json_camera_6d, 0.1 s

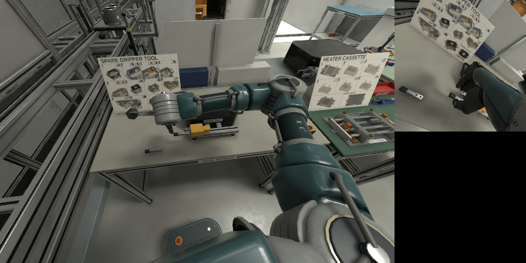R -109 -18 560, -3 61 79, -9 -79 61, 27, tips 15 26 125, 23 68 125, 6 68 125, -10 41 64, -22 39 59. Base. Head -17 52. Camera 1426, 0 -61 -79
{"arm": {"position": [-0.109, -0.018, 0.560], "rotation": [-0.996, 0.054, -0.076, -0.090, -0.788, 0.610], "gripper": 0.027, "thumb": [0.015, 0.026, 0.125], "index": [0.023, 0.068, 0.125], "middle": [0.006, 0.068, 0.125], "ring": [-0.010, 0.041, 0.064], "little": [-0.022, 0.039, 0.059]}, "base": [0.000, 0.000, 0.000], "head": [-0.295, 0.908]}

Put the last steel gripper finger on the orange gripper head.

{"arm": {"position": [-0.157, -0.002, 0.553], "rotation": [-0.994, 0.074, -0.080, -0.107, -0.790, 0.604], "gripper": 0.027, "thumb": [0.015, 0.026, 0.124], "index": [0.023, 0.068, 0.125], "middle": [0.006, 0.068, 0.125], "ring": [-0.010, 0.041, 0.065], "little": [-0.021, 0.039, 0.059]}, "base": [0.000, 0.000, -0.001], "head": [-0.294, 0.908]}
